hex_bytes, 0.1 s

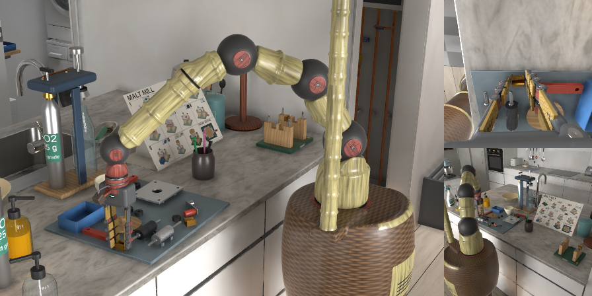R -287 951 1712, 0 100 0, -89 0 46, 35. Base. Camera 990, 0 36 93, 100 0 0

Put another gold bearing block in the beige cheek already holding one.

800800800800800800BB4800800800
